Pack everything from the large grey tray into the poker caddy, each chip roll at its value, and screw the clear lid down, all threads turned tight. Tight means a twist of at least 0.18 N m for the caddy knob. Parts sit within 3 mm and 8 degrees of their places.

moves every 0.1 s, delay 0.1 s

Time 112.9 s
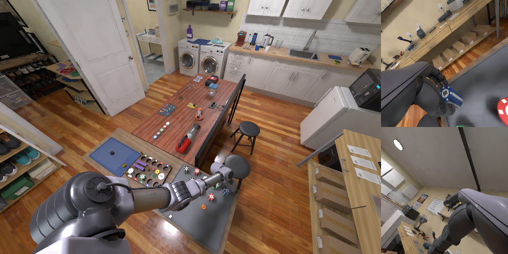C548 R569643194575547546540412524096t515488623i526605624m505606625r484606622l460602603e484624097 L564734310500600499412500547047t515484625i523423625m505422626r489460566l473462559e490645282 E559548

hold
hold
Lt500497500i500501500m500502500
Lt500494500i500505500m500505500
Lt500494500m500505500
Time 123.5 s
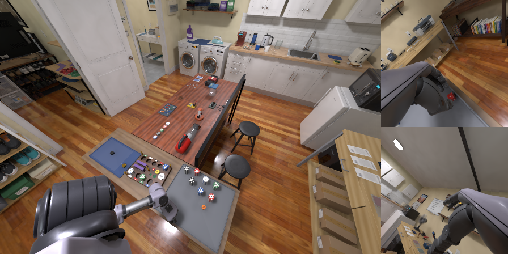C548 R569643194575547546540412524096t515488623i526605624m505606625r484606622l460602603e484624097 L470739275500600500432500573027t515474625i522433625m505432625r489460567l473462560e403647254 E559548

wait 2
L504501495
L508503490
L510505488
L507507491
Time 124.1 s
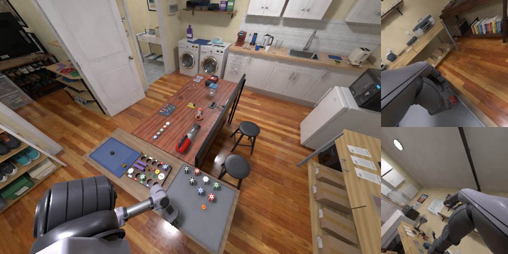C548 R569643194575547546540412524096t515488623i526605624m505606625r484606622l460602603e484624097 L473740272500600500432500573027t515474625i522433625m505432625r489460567l473462560e406648250 E559548

L504506496
L502505501
L502503505
L503502506
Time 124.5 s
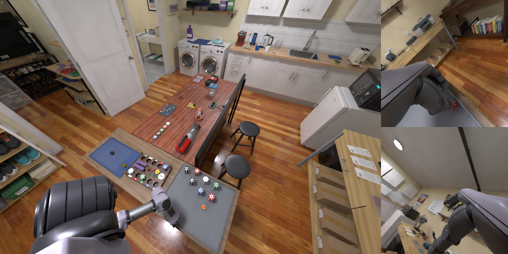C548 R568643194575547546540412524096t515488623i526605624m505606625r484606622l460602603e484624097 L474742271500600500432500573025t517473624i522433625m505432625r489460567l473462560e408649249 E559548

L504502506t498502500
L503500507
L500497507t497503500
L496493508
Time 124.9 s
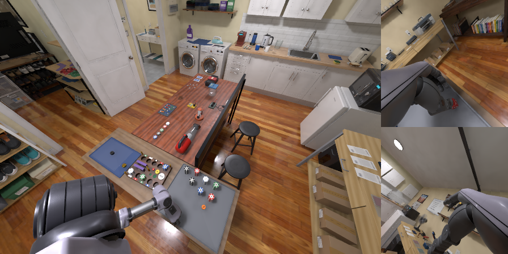C548 R569643194575547546540412524096t515488623i526605624m505606625r484606622l460602603e484624097 L475741274500600500432500573027t515474624i522433625m505432625r489460567l473462560e409650252 E559548

L492492510t500501500
L491495512t501500500
L494498508t501499500
hold
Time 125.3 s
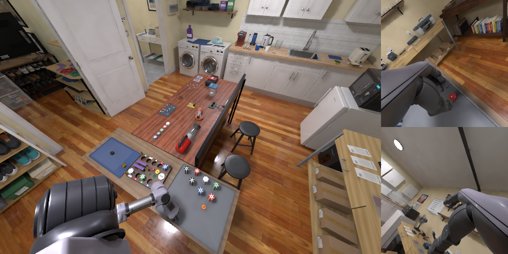C548 R569643194575547546540412524096t515488623i526605624m505606625r484606622l460602603e484624097 L472739278500600500432500573027t515475624i522433625m505432625r489460567l473462560e405648256 E559548

L500500500
hold
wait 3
L499505499
L498510498500499500500
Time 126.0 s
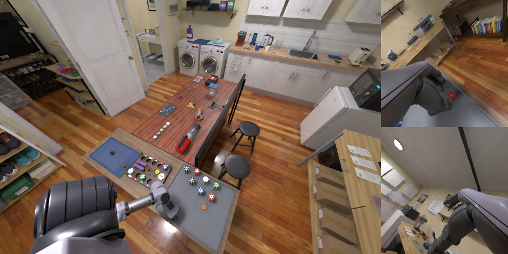C548 R569643194575547546540412524096t515488623i526605624m505606625r484606622l460602603e484624097 L472739278500600500432500573027t515474624i522433625m505432625r489460567l473462560e405648256 E559548

L498513497
L499512498
L500508499
hold
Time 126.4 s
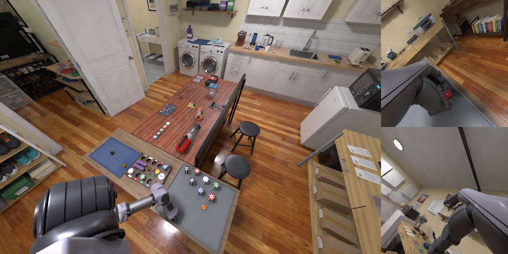C548 R569643194575547546540412524096t515488623i526605624m505606625r484606622l460602603e484624097 L471744277500600500431500573027t515474624i522433625m505432625r489460567l473462560e407649256 E559548

hold
hold
Lt500497500i500502500m500503500
Lt500496500i500504500m500504500
Lt500496500m500504500
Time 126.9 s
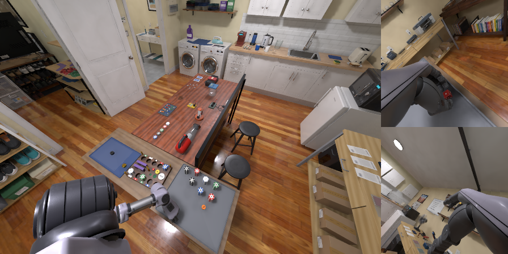C548 R569643194575547546540412524096t515488623i526605624m505606625r484606622l460602603e484624097 L471744277500600500431500573021t515471624i522435625m505435625r489460567l473462560e407649256 E559548

Lt500496500i500504500m500504500
Lt500497500i500504500m500504500
Lt500497500i500504500m500504500
Lt500497500i500504500m500504500
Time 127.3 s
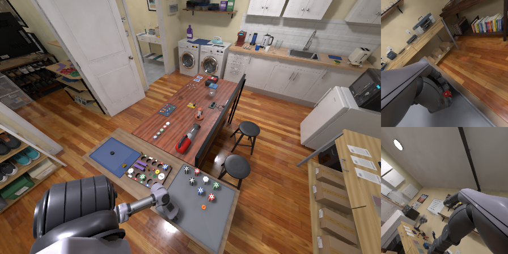C548 R569643194575547546540412524096t515488623i526605624m505606625r484606622l460602603e484624097 L471744277500600500431500573015t515468624i522439625m505439625r489460567l473462560e407649255 E559548

Lt500501500i500502500m500505500
Lt500497499m500501499r500500499l500500499
Lt501492498i500502499m500501499r500500497l500500498
Lt501487496i500504498m500502498l500500497
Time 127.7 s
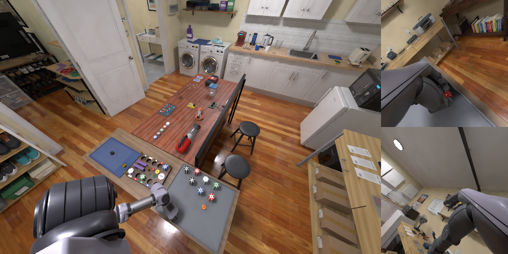C548 R569643194575547546540412524096t515488623i526605624m505606625r484606622l460602603e484624097 L471744277500600500431500573013t515468624i522440625m505440625r489460565l473462559e407649255 E559548

Lt501489497m500504498r500500497
L500496501t501490497i500506498m500506498r500500497l500500498
L500489501r500500497l500500498
L499479501r500500497l500500498
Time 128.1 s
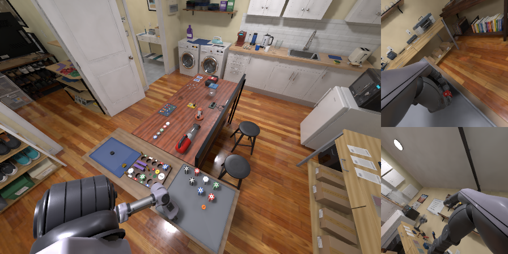C548 R569643194575547546540412524096t515488623i526605624m505606625r484606622l460602603e484624097 L471742277500600500431500573012t515467624i522440625m505440625r489460561l473462556e406648256 E559548

L498470502r500500497l500500498
L493464510500498500500
L486462520500496500500r500499497l500499498
L478468530500495500500
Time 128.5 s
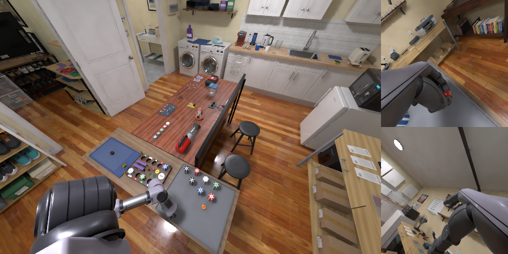C548 R569643194575547546540412525096t515488623i526605624m505606625r484606622l460602603e484624097 L469729281500600500429500571012t515467624i522440625m505440625r489460558l473462554e395641261 E559548

L471478539499493500500
L466488546499492500500r500499499l500499498
L464494550500491500500
L463497551500491499500
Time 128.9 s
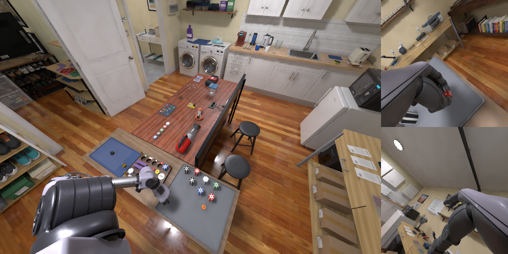C548 R569643194575547546540412524096t515488623i526605624m505606625r484606622l460602603e484624097 L456722298500600499422500563012t515467624i522440625m505440625r488458556l472461552e383622288 E559548

L462498552500491499500
L462498552500491500500
L464498550500491500500
L464499549500491500500
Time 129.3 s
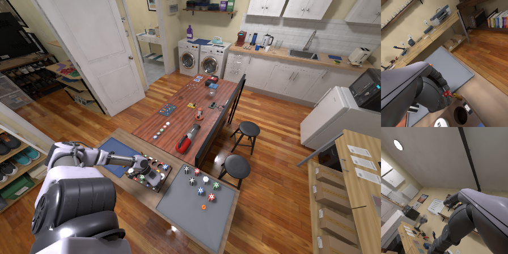C548 R569643194575547546540412524096t515488623i526605624m505606625r484606622l460602603e484624097 L440721319500600500415500553012t515467624i522440625m505440625r488458556l472461551e385605309 E559548

L465500549500491500500
L469506544500492500500
L476517533500494500500
L483527521500496500500
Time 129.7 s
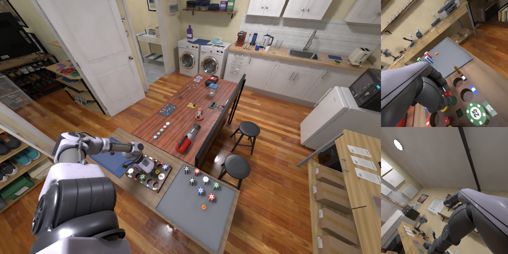C548 R569643194575547546540412524096t515488623i526605624m505606625r484606622l460602603e484624097 L427724337501600500410500543012t515467624i522440625m505440625r488458556l472461551e389608311 E559548

L492529510500498501500
L498524504500499501500
L500517501
L500510500
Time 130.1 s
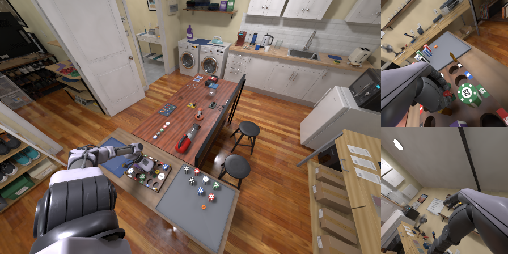C548 R569643194575547546540412524096t515488623i526605624m505606625r484606622l460602603e484624098 L425734340500600499409501541012t515467624i522440625m505440625r488458556l472461551e394621306 E559548

L500505499
hold
hold
hold
hold
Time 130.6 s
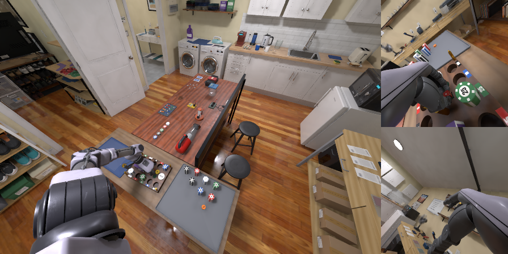C548 R569643194575547546540412524096t515488623i526605624m505606625r484606622l460602603e484624097 L425735340500600500409500541012t515467624i522440625m505440625r488458556l472461551e395622306 E559548

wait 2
L500500500502500501500
L500500499505500501500
L500501498507501502500
L500501498508501502500
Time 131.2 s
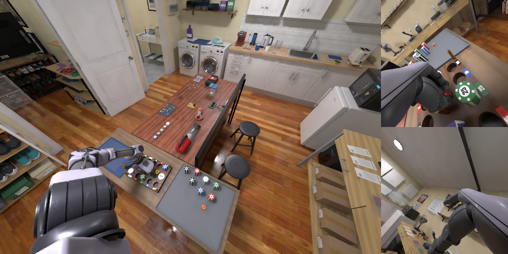C548 R569643194575547546540412524096t515488623i526605624m505606625r484606622l460602603e484624097 L425735339498600506409496542012t515467624i522440625m505440625r488458556l472461551e392620305 E559548

L501501498508501502500
L500500498508501502500
L501500498508502502500
L501500499508502502500
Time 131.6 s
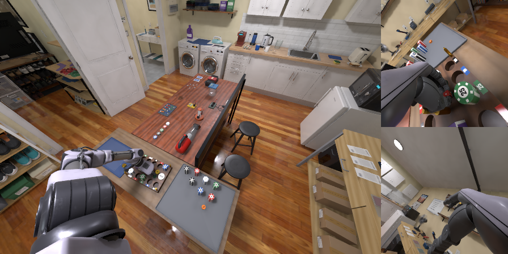C548 R569643194575547546540412524096t515488623i526605624m505606625r484606622l460602603e484624097 L425735339495598517410488542012t515467624i522440625m505440625r488458556l472461551e389617303 E559548

L501501499m500506497r500499500l500499500
L500502500502500500500
L500502500
L500502500
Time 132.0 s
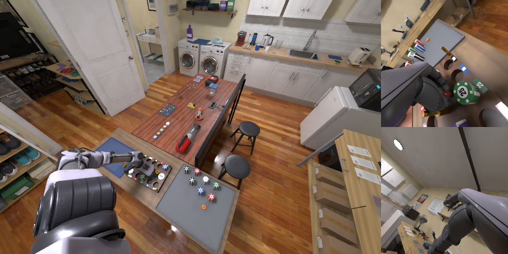C548 R569643194575547546540412524096t515488623i526605624m505606625r484606622l460602603e484624097 L425736339494598521411486542011t515467624i522440625m505441625r488457556l472460551e388617302 E559548

L500501499
L501501498
hold
L501500498
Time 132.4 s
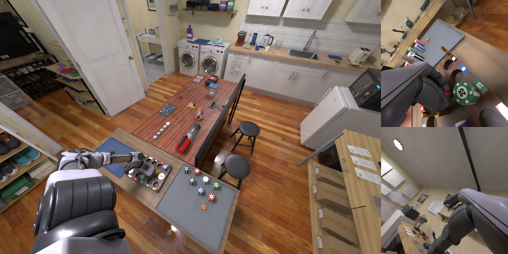C548 R569643194575547546540412524096t515488623i526605624m505606625r484606622l460602603e484624097 L425736339495598521411486542012t515467624i522440625m505441625r488457556l472460551e388618302 E559548

L500500499499500500500
L500501500497500499500
L500502501496500499500
L500501501496500499500
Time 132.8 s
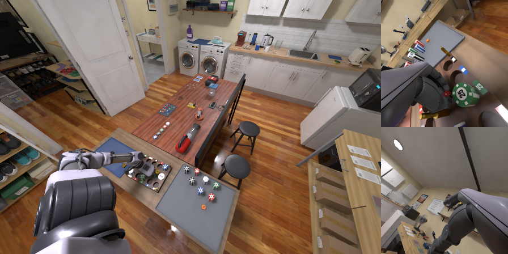C548 R569643194575547546540412524096t515488623i526605624m505606625r484606622l460602603e484624097 L425737338495598518410488543012t515467624i522440625m505441625r488457556l472460551e389619302 E559548

L500501501496500499500
L499501502495500499500
L499502503493500499500
L499501503492500498500
